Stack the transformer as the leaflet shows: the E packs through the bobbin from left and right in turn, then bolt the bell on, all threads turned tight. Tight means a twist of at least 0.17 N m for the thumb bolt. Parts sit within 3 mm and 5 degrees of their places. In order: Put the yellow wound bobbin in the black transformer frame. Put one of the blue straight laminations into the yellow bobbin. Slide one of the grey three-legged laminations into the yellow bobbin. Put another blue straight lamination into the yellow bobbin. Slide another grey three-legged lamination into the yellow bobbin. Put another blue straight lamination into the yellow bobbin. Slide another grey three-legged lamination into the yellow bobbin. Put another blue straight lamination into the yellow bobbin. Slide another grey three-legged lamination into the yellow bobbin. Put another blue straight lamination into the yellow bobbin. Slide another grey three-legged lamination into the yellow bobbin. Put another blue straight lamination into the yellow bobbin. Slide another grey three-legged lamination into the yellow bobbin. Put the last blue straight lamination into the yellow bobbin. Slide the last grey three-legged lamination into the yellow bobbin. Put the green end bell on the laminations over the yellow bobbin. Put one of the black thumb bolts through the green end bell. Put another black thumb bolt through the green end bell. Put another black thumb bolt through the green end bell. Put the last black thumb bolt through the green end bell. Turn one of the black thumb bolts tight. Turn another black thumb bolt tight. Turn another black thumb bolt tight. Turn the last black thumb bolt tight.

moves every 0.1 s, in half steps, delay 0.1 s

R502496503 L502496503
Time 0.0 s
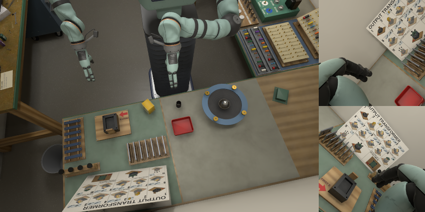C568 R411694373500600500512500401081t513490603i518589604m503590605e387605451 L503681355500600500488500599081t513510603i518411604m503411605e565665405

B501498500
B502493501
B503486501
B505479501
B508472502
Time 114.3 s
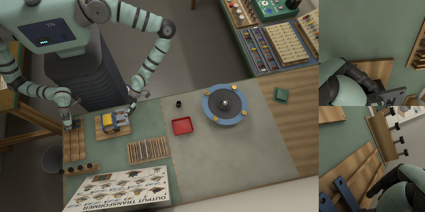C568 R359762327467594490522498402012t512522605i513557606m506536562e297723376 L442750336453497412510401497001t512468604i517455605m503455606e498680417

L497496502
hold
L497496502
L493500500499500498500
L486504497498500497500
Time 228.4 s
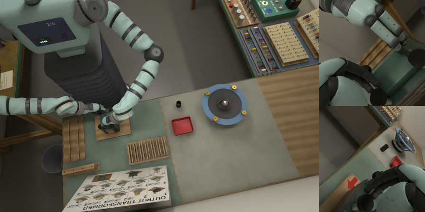C568 R407739338500600500598500520031t512518605i520561606m505561605e320662326 L426740321500600500598500520030t513482604i520440605m505439605e484686387

R516498488 L517496486t500496500i500502500m500502500
R528498480 L528494477t500499500i500501500m500501500
R514498500t500501500 L515496498t500496499i499504499m500502499
R497498528e506488498 L498496527t500501500i499505499m500499500
R492496543t502503500 L495496544i499507499m500499500
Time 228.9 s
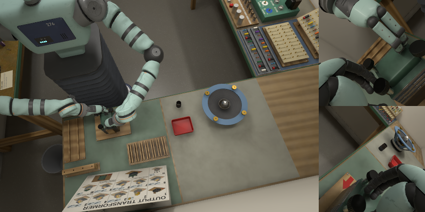C568 R410740336500600500598500520031t510517605i520560606m505560605e323663326 L430739320500600500598500520028t513479604i520435606m505441605e484685386

R490496547500502500500t505504500 L492496548i500508499
R472496530t507508499 L474498531i500507499m500504500
R456496505t505507499 L456498505500500500500i500502500
R470498479t501501500 L469496477i500499501m500503500
R494500461t499499500 L494498461i500498501m500501500
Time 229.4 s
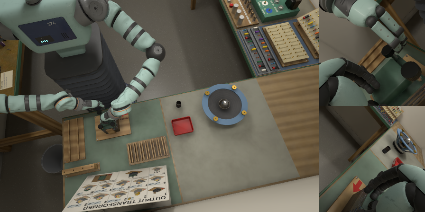C568 R405739343500600499598500519027t514520604i520560606m505560605e318661325 L424739326500600500598500520027t513481604i520443605m505440605e485686389

R503500453 L505498456i500498500
R507500455t499499500m499493499 L508498457t494498500m500499500
R524500475i499496499m499493498 L524498475t493494500
R539498501i499493499m500498499 L540498503t496495500
R526496526i500498499e534492505 L525496529t499498500
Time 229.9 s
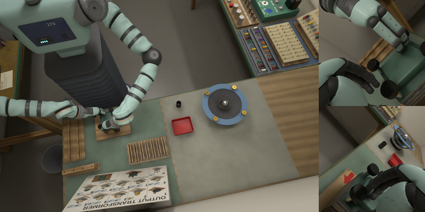C568 R408740333500600500598500520028t513519604i520560605m505558605e321660325 L428739316500600500598500520029t513482604i520440605m505440605e481686383

R502494544m500501501e514484500 L502494544
R491494549i500501500e502490499 L492496550t501501500
R488496548e497500499 L490496547i501507499
R471496528t507507500e479500497 L472498527i500507499m501505499
R456498502t504506500 L456498502i500502500m501507498
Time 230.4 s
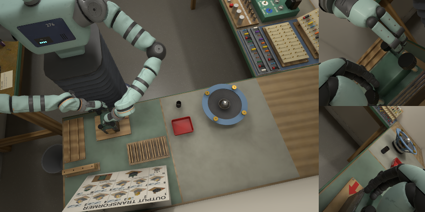C568 R408740342500600500598500520030t511516605i520560605m505559606e325658326 L428739326500600500598500520030t513481605i520440605m505437606e487685391

R472500478t501502500 L471498476m500503499
R494500461 L494498461i500499500m500501500
R503498453t499499500 L504498457i500499500m500499500
R505500456m499493498 L508498457
R524500475i499496500m499494498 L524498475t493493499m500499500
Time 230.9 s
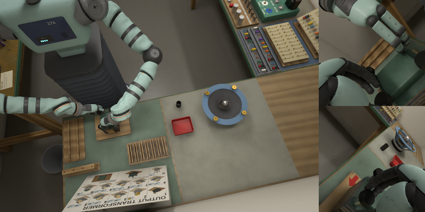C568 R405739337500600500598500520031t513520605i521563605m506564606e321656325 L424739320500600500598500520033t518487605i520441605m505441605e482686384

R539498501i498494500m500499500 L540498503
R524496527e537490505 L525496529t499498500
R504494543i500499500e520480502 L502494544t501500500
R492494548e507486500 L492496550
R488496548t505503500i501501500e497496499 L490496547i501507499
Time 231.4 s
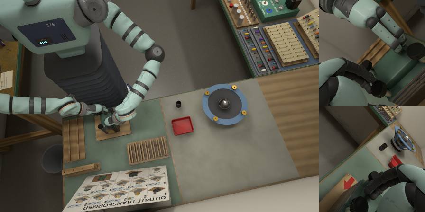C568 R410740338500600500598500520032t507515605i520559606m505559606e327655326 L429739322500600500598500520031t512481604i520435606m505438605e485685388

R472496530t507507500i500501500 L472498527i500506499
R454498503 L456498502i500501500m500506499
R469500477t501502500 L471498476
R494500461 L494498461m500501500
R505498452t499500500 L505498456
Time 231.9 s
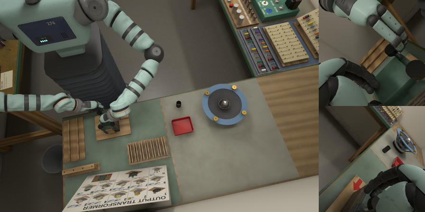C568 R404740340500600500598500520030t513520605i520560606m507565607e322654325 L423739323500600500598500520028t516482604i520441605m505441605e484686387

R507500455m499493498 L508498457t494498500m500499500
R523500473i499496499m499493498 L524498475t493494499
R539498499i499494499m500498499e543508508 L539496501t496495499
R526496526i500498500m500501500 L525496529t499498500
R502494544 L502496544
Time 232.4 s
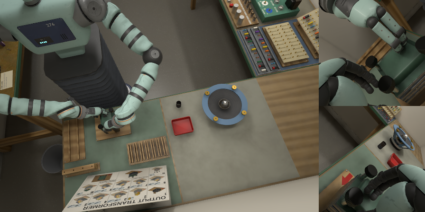C568 R410740334500600500598500520027t513520605i520559605m505558605e328654326 L430740317500600500598500520028t512481604i520440605m505440605e483686384

R492494550 L492496550t501501500
R487496551t505501500 L490496547i500506499
R470496531t508506500 L472498527i500506499m501504499
R454498503t505506499 L455498500i500501500m501507499
R470500479t501502500 L471498476m500503500
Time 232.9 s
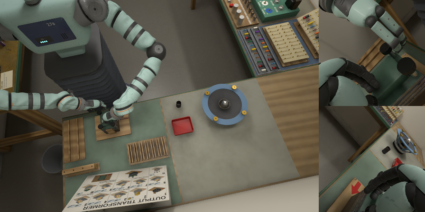C568 R407740343500600499598500520030t512517605i520559606m505560605e328651326 L427739326500600500598500520029t513481604i520441605m505438605e486686390

R494500461t499500500e536458508 L495498463m500501500
R505498452m499497500e525478506 L506498458m500499500
R509498454m498492499e489522498 L508498457t494497500
R523500473m499493499e497534499 L524498475t493494500
R537500498i498495499m500498500e533518507 L539498501
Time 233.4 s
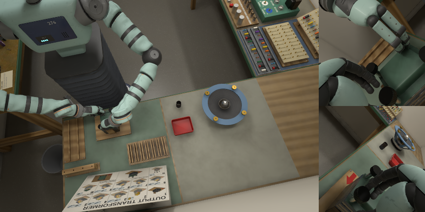C568 R406740335500600500598500520030t513519605i521564606m505561606e328648326 L425739318499600500598501520031t515484605i520441605m505441605e481686383

R526496526i499498499m500501500e551480513 L524496527t500499500
R504494547e566436522 L502494544
R494496554i500501500e592414543 L495496551e509500513
R488496552e589428550 L492496548i500506499e513502525
R471496525t507508500e531462523 L473498529i500505499m500504499
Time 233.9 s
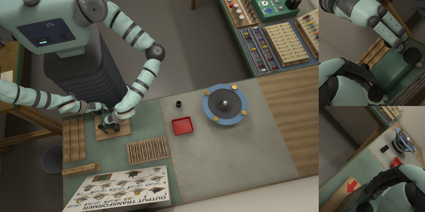C568 R409740341500600500598500520034t509513605i520559605m505560605e344637332 L429739324500600500598500520031t513481605i520439606m505436606e486685389

R455498500e469496484 L456498502i500501500m500506499
R469500477t501502500e436528463 L468498473
R491500463503498501500 L489498457m500501500
R503498456e401586456 L501498457m500499500
R502498451497502499500m500494499e416580473 L505498459m500499500
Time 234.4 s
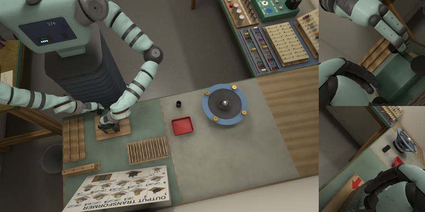C568 R405740338500600501598500521031t513520605i520560605m506565606e337639329 L424739321500600500598500520033t520486605i520441605m505441605e483687386

R497500466i500497500m500494499e458546489 L500498474t493492499
Ri499493500m500498500e489516498 L497498492t495492499
R496498500500500500500i499492499 Lt499498500
Ri499493499m500501500 L499494506
Ri500493499
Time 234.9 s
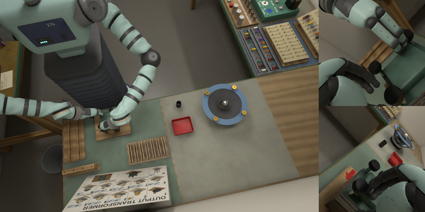C568 R405740332500600500598500520029t513519605i520563606m505559605e326649325 L424740316500600500598500520027t511480604i520441605m505440605e480687382

Ri500493499 Lt501501500
R496496505
R510496508i500493498 L509496504
R535496513e536508508 L535496511
R538496526 L537496521
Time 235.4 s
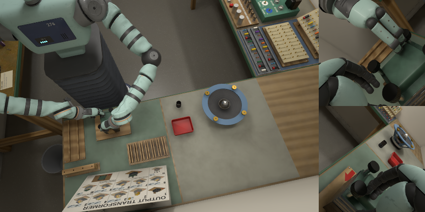C568 R406740332500600500598500520027t513519605i520558605m505560605e327650325 L426740316500600500598500520028t512481605i520441605m505440605e481686383

R516496537i500502501 L514496534
R497498547500498500500i500504501e567432526 L496500543
R491498553i500504501e594418547 L492500548i501507499e509504513
R480496539500502500500t508506500 L483498540i500508499e508502512
R460496516t507509499i500502500 L464498518i500503499m501505499
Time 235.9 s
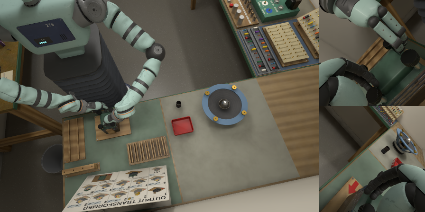C568 R409740341500600500598500521034t508512605i520558605m505560605e346636333 L429740324500600500598500520031t513481605i520439606m505436606e486686390

R460498493t502503499 L460498490
R483500473503498501500 L480496465i500499500m500501500
R502500458502500499500t499499500e384592441 L497498454
R501498445e389602459 L501498454
R511498462m499495499e440576484 L516498469t494494499
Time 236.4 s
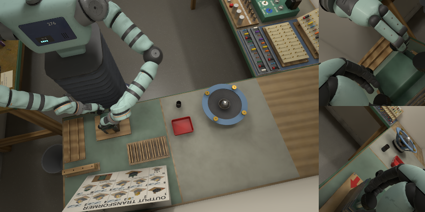C568 R405740338500600500598500520029t514520604i520560605m506564606e334642328 L424740321500600500598500520033t518486605i520441605m505440605e482687385

R535496487i499494499e504538502 L538496492t495492499
R538498519i500495500m500499500e539508509 L539498520t499497499
R515496538497500499500i500499500e536478508 L515494538t500499500
R496494545m500501500e519478504 L496496545
R490496551500500500500 L493498549
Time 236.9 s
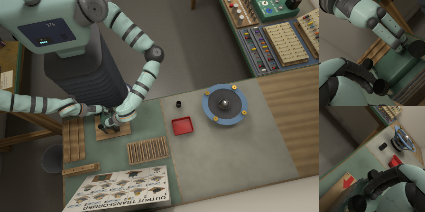C568 R410740337500600499598500520030t508517604i520559605m505559605e332649327 L430740321499600500598501520031t512480604i520434606m505440605e484686387

R479496542t507505500 L481498538i500508499
R459496517t507508500 L460498516m501507499
R461498491t503504500 L459498488i500501500m500505499
R484500472t500501500 L484498467i500499500m500501499
R504498457e519478504 L502498458m500499500
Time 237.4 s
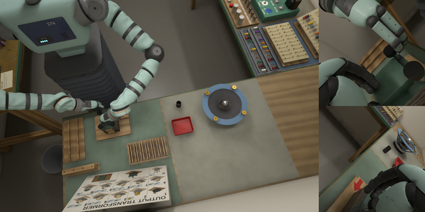C568 R404740341500600500598500520028t514520604i520560605m506563606e326649325 L423740324500600500598500520027t513481604i520442605m505441605e484687388

R505498449t499499500m499495499e486522497 L506498454m500499500
R512500464m499493499e483538496 L515498464t494496499
R531500485i499495500 L533496488t494494499
R535498513m500499500 L534496516t498498499
R516494537i500499500m500501500 L514494536t499500500
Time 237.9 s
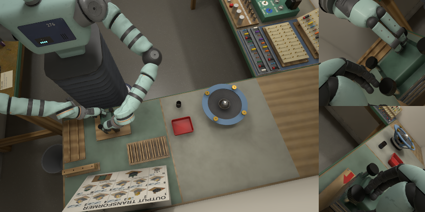C568 R409741333500600501598500520027t513519604i520560605m505559605e328652326 L429740317500600501598500520028t512481604i520441605m505440605e482686384

R497494552e520472506 L497496547
R491496553e489510498 L495498551
R480496539 L481498538i500507500
R459496514t506509500 L459498514t501500500m501507499
R459498491t502504500 L459498488i500501500
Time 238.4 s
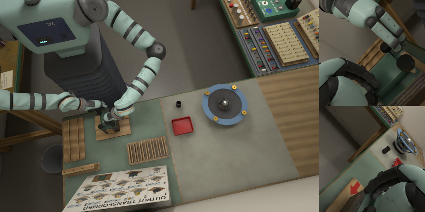C568 R407740343500600500598500520030t512517605i520559605m505560605e330650326 L427740326500600500598500520029t512481604i520441605m505438605e487686391

R481502474503500501500t500501500e530454507 L484498467m500501500
R502500458500500500500e533464507 L502498458i500499500
R507498448m499495499e481524496 L507498455t496498500
R514500463m499492499 L517498463t494496500
R531500482m500497500 L532498487t493493500
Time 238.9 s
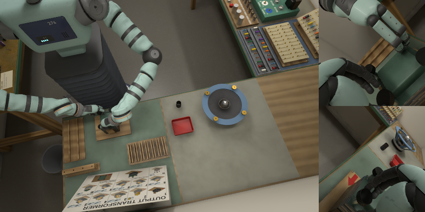C568 R406740335500600500598500520030t513519605i521563606m505560605e328648326 L425740318499600500598501520031t515485605i520441605m505441605e481687384

R534498512i499497500 L534496516t497497500
R515496538m500501500 L514494536t499499500
R496494550e523470507 L497496547
R491496553e492506498 L494498554t501501500
R479496542t507504500e469524492 L481498541i501507499
